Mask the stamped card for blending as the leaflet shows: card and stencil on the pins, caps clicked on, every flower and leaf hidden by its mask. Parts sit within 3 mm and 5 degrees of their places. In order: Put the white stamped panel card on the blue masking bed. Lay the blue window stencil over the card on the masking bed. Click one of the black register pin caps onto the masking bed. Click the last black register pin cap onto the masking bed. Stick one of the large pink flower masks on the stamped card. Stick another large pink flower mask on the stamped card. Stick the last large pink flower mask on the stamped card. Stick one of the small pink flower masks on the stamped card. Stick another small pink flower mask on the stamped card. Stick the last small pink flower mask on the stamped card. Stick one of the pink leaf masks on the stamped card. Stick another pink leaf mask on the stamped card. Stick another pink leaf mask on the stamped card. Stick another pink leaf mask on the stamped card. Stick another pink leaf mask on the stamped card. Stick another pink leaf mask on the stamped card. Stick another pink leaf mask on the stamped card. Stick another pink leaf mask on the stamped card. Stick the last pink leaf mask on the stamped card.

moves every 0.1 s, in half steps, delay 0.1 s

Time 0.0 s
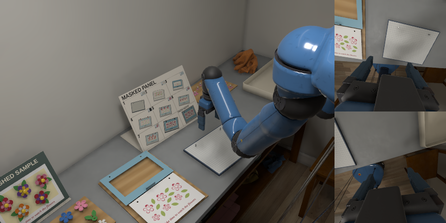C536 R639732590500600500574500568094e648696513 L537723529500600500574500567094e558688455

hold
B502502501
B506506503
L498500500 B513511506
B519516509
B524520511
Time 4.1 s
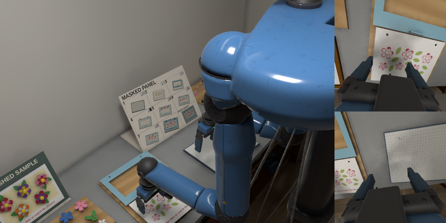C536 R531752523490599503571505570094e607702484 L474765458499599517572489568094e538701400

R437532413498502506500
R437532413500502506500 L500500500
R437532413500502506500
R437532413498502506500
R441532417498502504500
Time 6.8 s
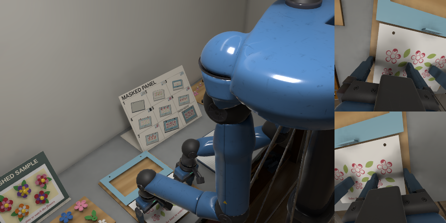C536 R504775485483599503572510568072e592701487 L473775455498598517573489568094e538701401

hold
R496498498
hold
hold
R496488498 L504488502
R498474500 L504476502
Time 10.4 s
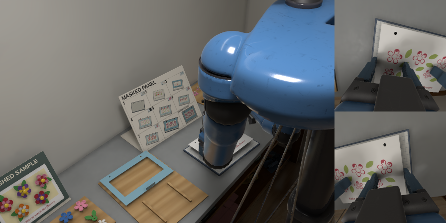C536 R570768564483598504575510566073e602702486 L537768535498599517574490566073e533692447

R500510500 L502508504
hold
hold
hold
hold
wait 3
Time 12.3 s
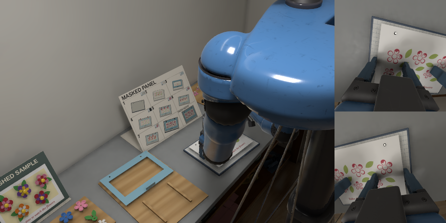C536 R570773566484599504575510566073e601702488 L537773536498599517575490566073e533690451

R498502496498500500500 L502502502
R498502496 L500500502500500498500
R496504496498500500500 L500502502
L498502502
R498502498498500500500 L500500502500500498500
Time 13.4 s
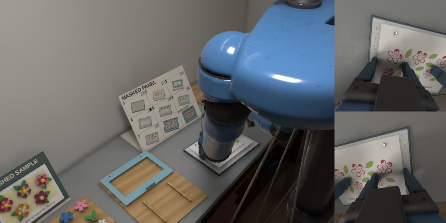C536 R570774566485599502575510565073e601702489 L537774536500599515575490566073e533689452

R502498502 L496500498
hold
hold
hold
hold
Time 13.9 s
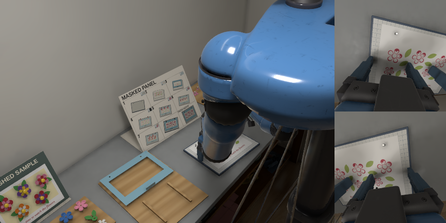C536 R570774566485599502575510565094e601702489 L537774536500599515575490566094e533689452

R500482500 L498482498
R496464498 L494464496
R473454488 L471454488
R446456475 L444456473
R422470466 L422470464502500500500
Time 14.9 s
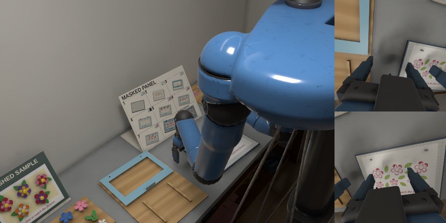C536 R541763553485599502575510566094e600702489 L506763522501599516574489566094e525697436

R401500458 L401500456
R399500458 L401500456500498502500
R399502458 L401502456
R399502458500498502500 L399504454
R402504460 L399504456
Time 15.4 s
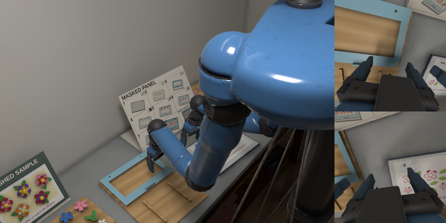C536 R516763542485599502574510566094e591701495 L482763510500599516574489567094e518698430

R402504460 L401504456500498502500
R399506458500500502500 L401504456
R399506458 L401506456
R404506459500498502500 L401508456500498502500
R408506461 L407508457
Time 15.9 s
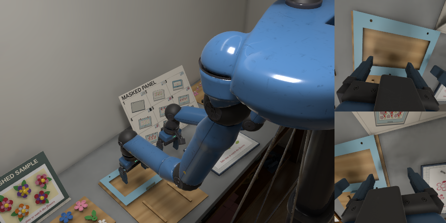C536 R486765529484599503573510567094e572696499 L451765496499599517573489567094e509696430

R428506468 L426506466
R451504479500500502500 L451504477500500502500
R475502491 L477502489
L496498498
L502498500
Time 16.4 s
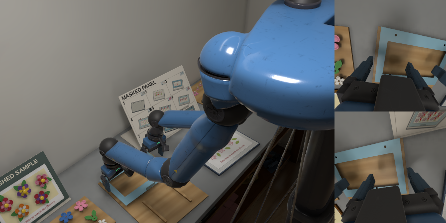C536 R472766522483599503573510568094e556689500 L437766489498598517573489568094e500693431

hold
hold
hold
hold
hold
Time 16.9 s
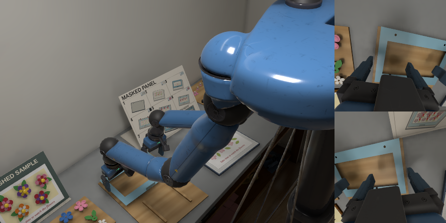C536 R472766522483599503573511568094e557689500 L437766489498599517573490568094e500693431

R500518500 L500510500
R500536500 L500522500
R500538498 L498528500
R498530500500498500478 L498530500
R500516500 L498526500
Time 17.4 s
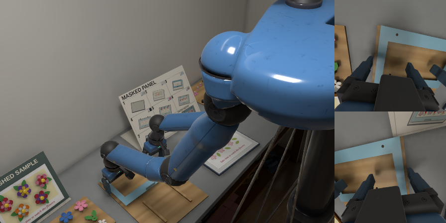C536 R472773522483599503573511568094e554687500 L437771490498599517573490568094e499692431

R500504500 L500518500
L502508500
hold
hold
L500500500502500500478
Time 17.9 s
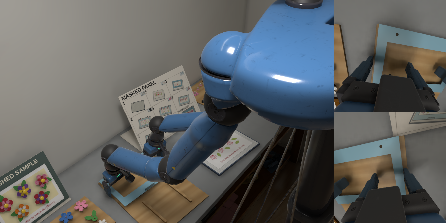C536 R472775522483599503572511568072e553686501 L437775490498599517573490568094e497691432

L500500500
hold
hold
hold
R498498498500500502500
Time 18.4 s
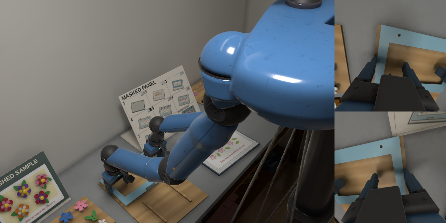C536 R472775523484599503572510568073e553686501 L436775489498598518573490568073e497691432

hold
hold
R496486496 L502488502
R498474498 L504474502
R506464502 L512464505
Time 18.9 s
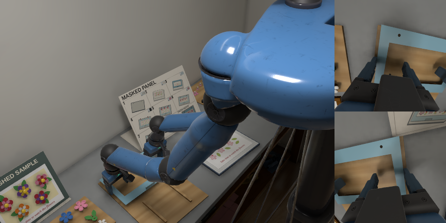C536 R472773523483599503573510568073e554687501 L436773489498598518573490568073e498692432

R518460507 L525460511
R539470516 L545470519
R559486523 L564488528
R568496526 L572498534
R570500528500502500500 L574498536
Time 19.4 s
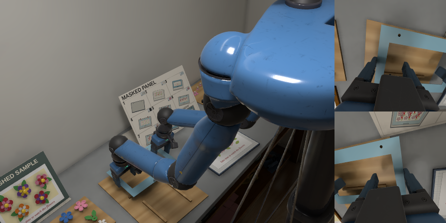C536 R481766526483599503573510568073e565693500 L445766493497598518573490568073e505695430

R570500528 L574500534
R568500528 L574500534500502498500
R570500528 L574500534
R570500528 L574500534
R570500528 L574500534
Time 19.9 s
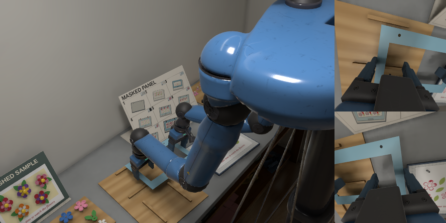C536 R502766536483599504573510567073e581699498 L466766503498599517573490567073e513697429

R570498530 L574498534
R570500530 L574500534
R570500528500502502500 L574500534
R570500528 L572500534502502498500
R570500528 L574498534
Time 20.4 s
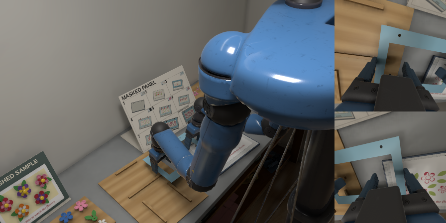C536 R522766545483598504574510567073e593701494 L485767512498599517573490567073e519698430

R570500528 L574498534
R570500528 L572500534
R570500528 L572500534
R570500528 L572498534
R570500528 L572498536
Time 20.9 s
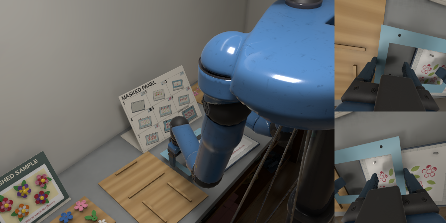C536 R541767553483598504574510567073e600702489 L505767521498599517574490567073e524697433

R570500528498502498500 L574498536502502500500
R570500528 L574498534
R570500528 L572498534
R568502526 L570498534
R564502526 L568498532500502498500
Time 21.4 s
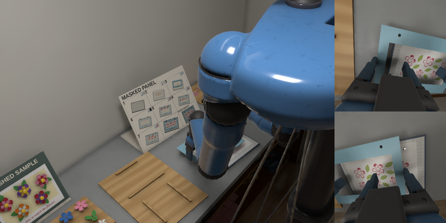C536 R558767561483599503574510566073e602702487 L522767529497598517574490566073e528695440

R553502521 L558500529
R543504516 L545504523
R525512509 L527510514
R508516502 L512512507
R500510498 L504508504
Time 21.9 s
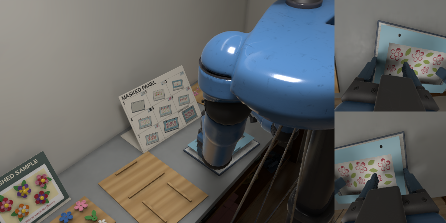C536 R572768567483599503574510566073e601702488 L535768535498599516575491566073e532692447

hold
R498500496500500502500
hold
hold
hold
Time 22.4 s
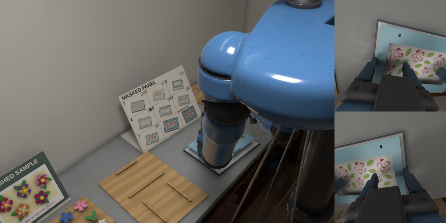C536 R572769567483598504574510566073e601702488 L535770535498599517575490566073e533692448

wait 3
R498504498498500500500 L502500504
R498506498 L502504504500500498500
R496506500498500498500 L500506506
R496506500 L500504506500500498500
R496508498498500500500 L500504504
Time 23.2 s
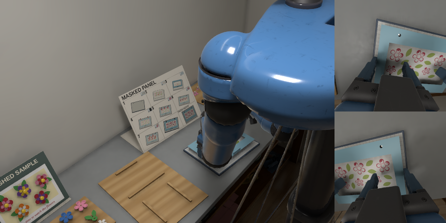C536 R572770568484599503575510566073e601702489 L535771535499599516575490566073e532691449

R498508498 L500504504
R498508496 L502506504
R498508496 L502506504
R498506498 L500504504
hold
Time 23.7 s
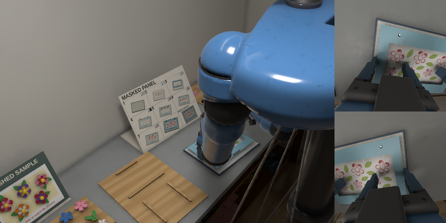C536 R572772568485599503575510566073e601702490 L535773535499599516575490566073e532690450

R498502498 L502500504500500498500
R500504496498500500500 L502502504
L502502502
R498504496498500500500 L502500502500500498500
L500500502
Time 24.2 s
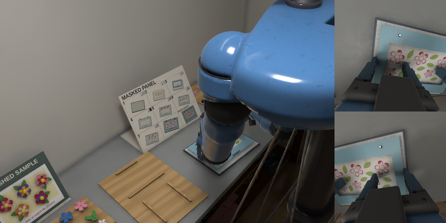C536 R572773568485599502575510566073e601702490 L535774535499599515575490566073e532690451

R496502496498500500500
R498502496496500500500 L500500502500500498500
R498502496496500498500 L500502504500500496500
hold
R498502498
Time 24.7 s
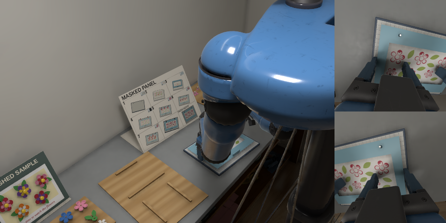C536 R572774568486599501575510565073e601702491 L535774535501599514574490566073e532689452

hold
hold
R500500500498500502522 L498502500502500500522
R502500502 L496502498
R502500502
R502502502
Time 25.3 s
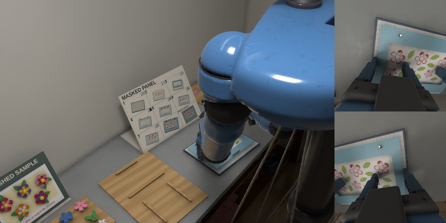C536 R572774568486599500575510565072e600702492 L535774535501599514574490566072e532690452

hold
hold
hold
R500484502 L498484500
R500464504 L494464496
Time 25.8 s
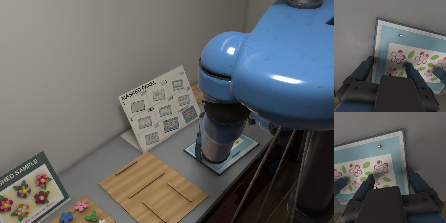C536 R572774568486599500575510565094e600702492 L535774535501599514574490566094e532690451

R499450520502502500500 L477448487502500502500
R496448538506506498500 L454442473502498504500
R494460562508510496500 L432450460504496506500
R493478581508512496500 L415462453504496508500
R495488588508514496500 L409468449502494508500
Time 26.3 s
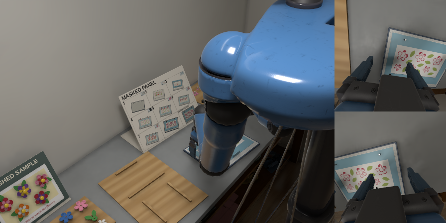C536 R572763576488599504578507562094e599701497 L525761529498599516574490567094e529695440

R495494582508514496500 L409470449502494508500
R496496562508510496500 L409470449504496508500
R498498540504506496500 L409470447505496510500
R499498518 L409470445505494510500
R500498504502500500500 L409472445503494510500
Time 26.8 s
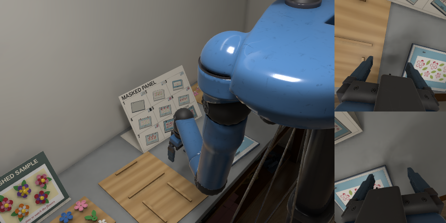C536 R570761596492599511584501554094e595698512 L501753515491598520571493570094e526699426

L407474447503494510500
L407474447505494510500
L407474447505494510500
L407476449503496510500
L407476447503496510500
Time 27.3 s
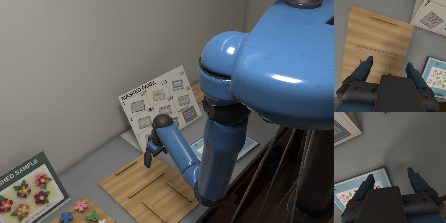C536 R570761596492599512584500554094e595698512 L476745500482596523568495573094e525701417

L409476445505494510500
L409478445505494510500
L407480447503494510500
L407478449503494510500
L413480451502494508500
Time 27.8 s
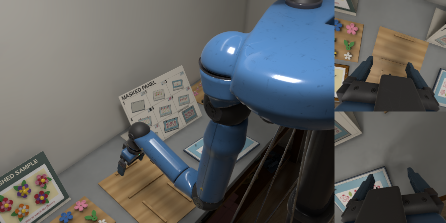C536 R570761596492599512584500554094e595698512 L450739485473593526565498576094e522701415

L430486460502496508500
L452490473502498506500
L477494485
hold
L500500500
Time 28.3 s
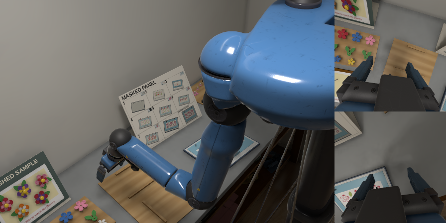C536 R570761596492599512584500554094e595698512 L434736475467591527563499578094e518700415

hold
hold
R500498500 B499498502
B497494506
B494489510
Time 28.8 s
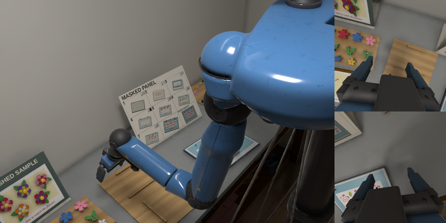C536 R570761596493599512584500554094e595698512 L434736475467591527562500578094e518700415

B492484513
B490479516
B488475520
B486472524
B485469527
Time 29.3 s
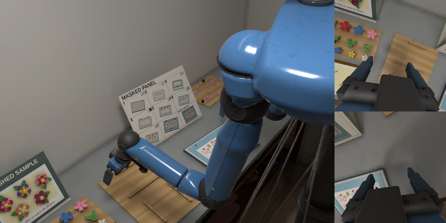C536 R571761600492599511581500559094e601698517 L442736471466591525558500581094e529700416

B483465529
B482462532
B481460534
B479458536
B478456537
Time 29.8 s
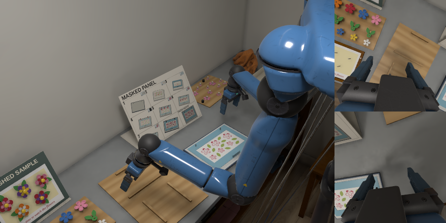C536 R571761605491599510574500567094e610698528 L456736464463591521549500587094e551700419

B479454538
B479454538
B478454539
B478454539
B479455538
